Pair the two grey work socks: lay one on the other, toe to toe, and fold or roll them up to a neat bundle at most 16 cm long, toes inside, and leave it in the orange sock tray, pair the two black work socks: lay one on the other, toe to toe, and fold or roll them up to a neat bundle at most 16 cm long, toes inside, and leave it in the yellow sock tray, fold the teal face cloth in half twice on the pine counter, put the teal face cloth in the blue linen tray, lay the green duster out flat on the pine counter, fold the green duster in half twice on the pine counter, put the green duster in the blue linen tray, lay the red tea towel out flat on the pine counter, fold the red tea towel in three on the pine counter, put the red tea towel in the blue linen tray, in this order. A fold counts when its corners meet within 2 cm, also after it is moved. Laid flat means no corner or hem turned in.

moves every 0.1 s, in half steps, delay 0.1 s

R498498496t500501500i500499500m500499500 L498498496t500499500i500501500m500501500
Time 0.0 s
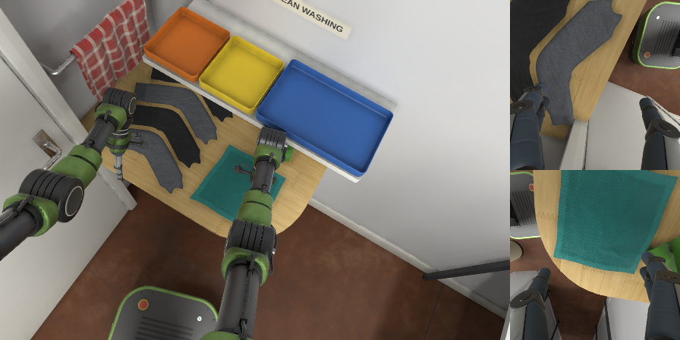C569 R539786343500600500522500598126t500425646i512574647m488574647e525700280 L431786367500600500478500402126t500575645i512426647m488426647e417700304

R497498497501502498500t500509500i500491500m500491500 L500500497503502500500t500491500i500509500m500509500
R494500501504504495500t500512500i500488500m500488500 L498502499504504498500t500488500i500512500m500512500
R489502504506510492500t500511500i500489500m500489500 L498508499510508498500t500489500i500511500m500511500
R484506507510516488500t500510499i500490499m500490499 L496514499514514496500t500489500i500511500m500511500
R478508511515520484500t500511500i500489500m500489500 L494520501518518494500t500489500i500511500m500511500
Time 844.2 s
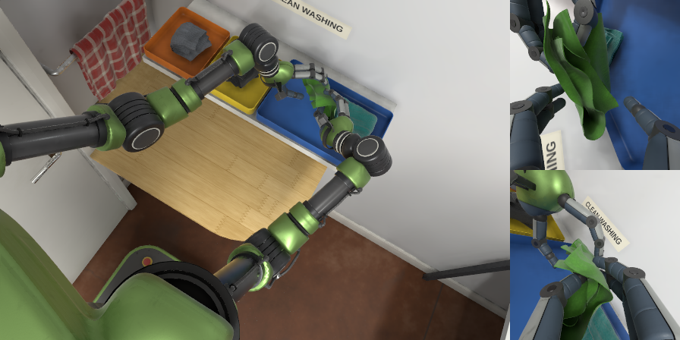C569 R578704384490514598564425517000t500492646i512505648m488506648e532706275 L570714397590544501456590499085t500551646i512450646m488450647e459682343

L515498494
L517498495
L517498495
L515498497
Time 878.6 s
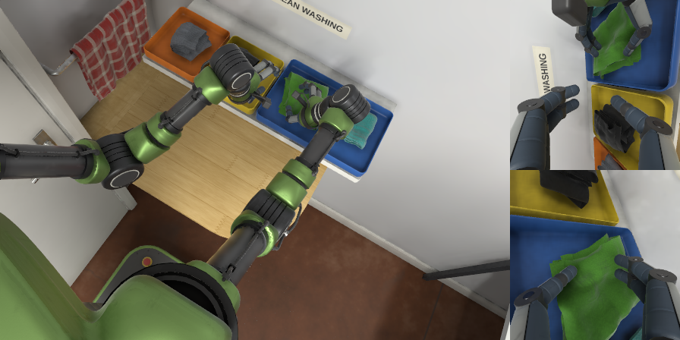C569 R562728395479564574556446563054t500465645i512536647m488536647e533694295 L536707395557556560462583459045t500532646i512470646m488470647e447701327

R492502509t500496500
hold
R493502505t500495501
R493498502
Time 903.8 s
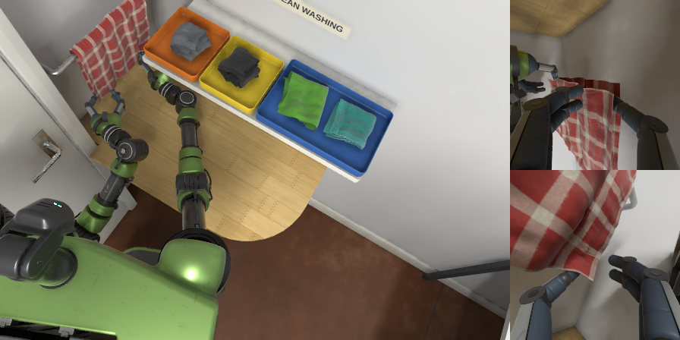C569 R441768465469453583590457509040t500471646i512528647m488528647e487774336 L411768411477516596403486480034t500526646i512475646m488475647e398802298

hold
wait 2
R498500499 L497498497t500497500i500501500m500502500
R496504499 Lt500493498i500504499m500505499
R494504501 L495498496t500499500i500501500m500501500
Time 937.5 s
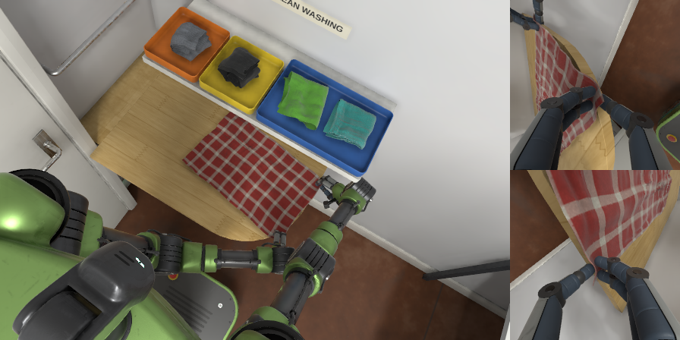C569 R606819361458571557458429557000t500491646i512508647m488509647e569738277 L562820309514571569486571431000t500509645i512494647m488491646e471756282

Rt500505499i500493499 Lt500495500i500506500m500505500
Rt500502498i500496498m500492499 Lt500494500m500506500
Rt500507497i500492497m500495498 Lt500493499m500507499
Rt500514494i500488495m500491496 Lt500493497i500507497m500506498
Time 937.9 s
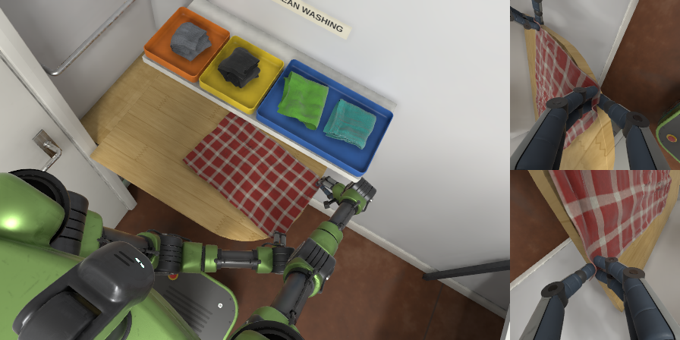C569 R606819361458571557458429557000t500491647i512506648m488506648e569738277 L562819309514571569486571431000t500507647i512496648m488493648e471756282

Rt500520491i500484492m500488493 Lt500486493i500512494m500512494
Rt500520490i500482492m500486493 Lt500481490i500517492m500516492
Ri500482491 Lt500481490i500517492m500516492
Lt500481490i500516492
R497498500500500500500 L498498499
R497494500502500501500 L498492499503504500500
R500486503503500503500 L497486500506512499500
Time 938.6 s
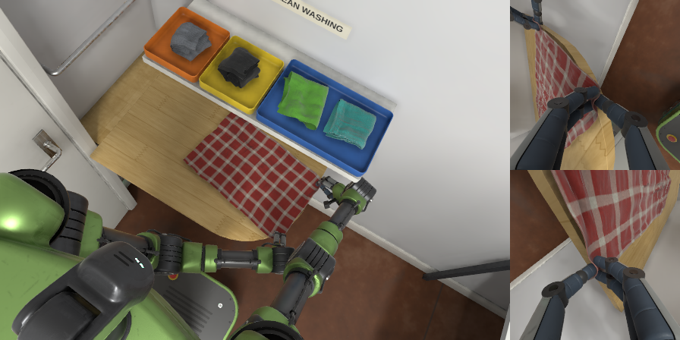C569 R606819361458571557458429557000t500494646i512506649m488506647e569738277 L562819309514571569486571431000t500506646i512497648m488494648e471756282

R502478504505500504500 L497478503510520498500
R502472507508500506500 L496474512511528496500
R504470508511504506500 L490472522512534494500
R503472505512506507500 L477474538513538493500
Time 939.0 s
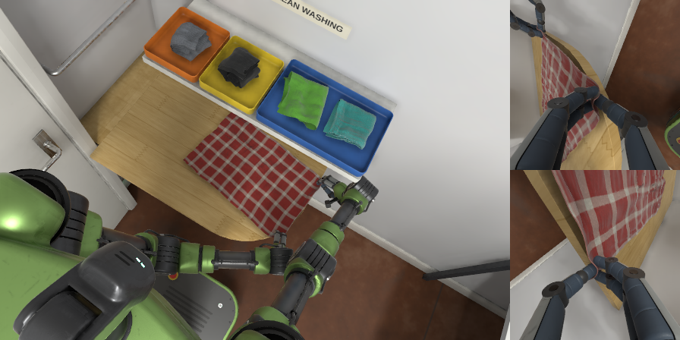C569 R606817362456569558459427555000t500495646i512506649m488505647e570738277 L563817309520568570481573435000t500505646i512497648m488495648e468757282

R503476503514510509500 L456478557513540493500
R502478501514514509500 L439478572513542493500
R498480496514522509500 L428478576513540493500
R492476491515530507500 L427476574513538493500
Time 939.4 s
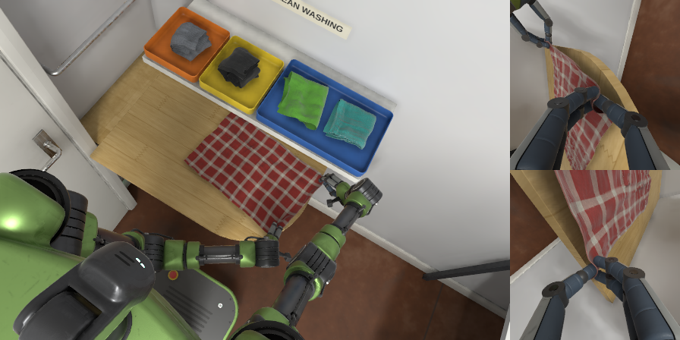C569 R607813363456563565465422552000t500495646i512506649m488505647e570740274 L558813317537563568470578445000t500505646i512497648m488495648e456761283

R484474482515536507500 L426474569513536490500
R476472475515540507500 L426472566513536490500
R471470469515542507500 L424470562513534490500
R465466467513542506500 L425466560513532490500
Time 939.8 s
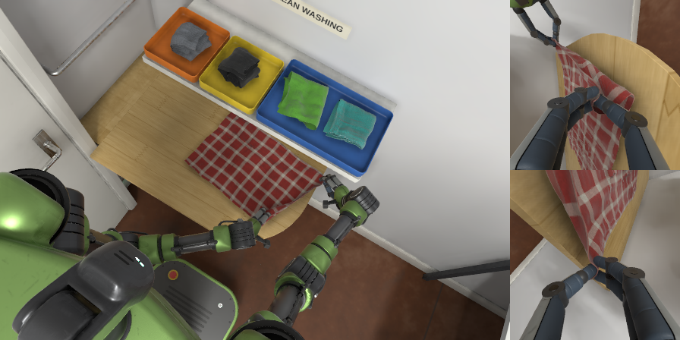C569 R606810361467556576477417551000t500495646i512506649m488504647e563749265 L548809328554556563464583457000t500505646i512497648m488495648e439764283

R462460464515542504500 L425462558512530489500
R456454462514540501500 L425456555509528489500
R449448458514540501500 L424450552509526489500
R441442455513540500500 L424442549509524489500
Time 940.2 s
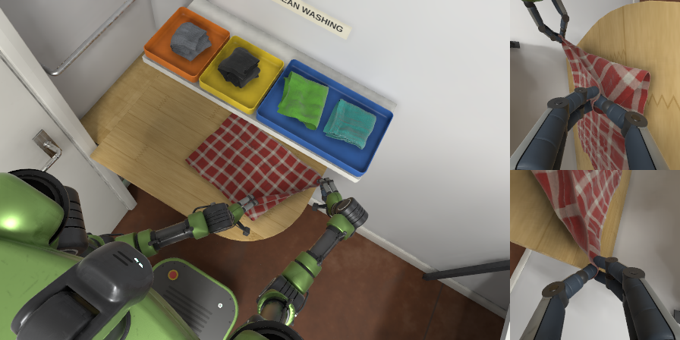C569 R601804357484550585490413549000t500495646i512506649m488504647e551758253 L536804337567550555462587468000t500505646i512497648m488495648e426765279

R435436453513540500500 L427436546509524489500
R431432454513538500500 L429432546509524489500
R433428459514538501500 L432428545509524489500
R435426465513538500500 L436428544508524491500
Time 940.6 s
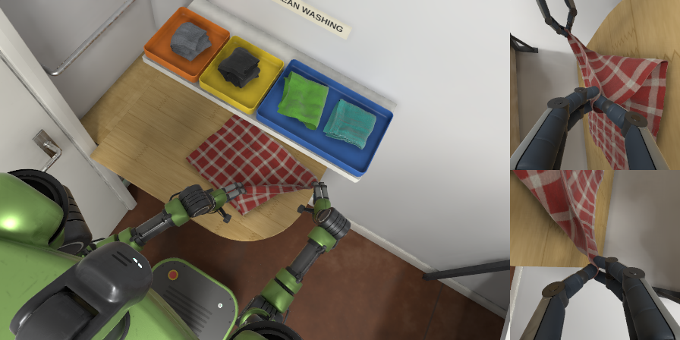C569 R592795350503544590500410544000t500495646i512506649m488504647e538763240 L525795345577544547463590476000t500505646i512497648m488495648e419763273

R440426472514536499500 L442426543506524489500
R445426479513534497500 L448426545505522491500
R450424485510530498500 L454424547505522491500
R453422488510528498500 L460424550505522491500
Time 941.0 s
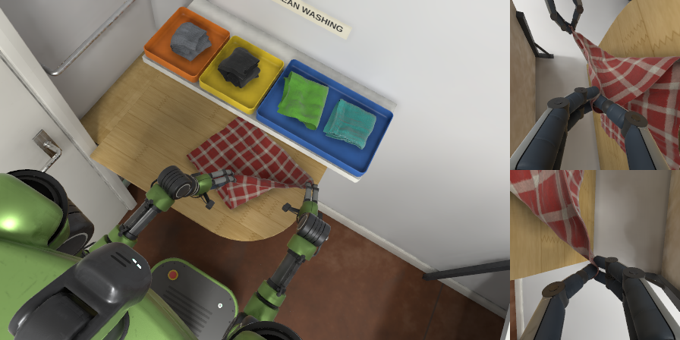C569 R582782345523537590509407536000t500495646i512506648m488504646e528765228 L515782353585537537466593485000t500505646i512497648m488495648e422763269

R455422492510528498500 L464422553503522493500
R455422492508528496500 L469422557502524491500
R455420495508528496500 L472418560502524491500
R456418497508528496500 L477418564502524491500
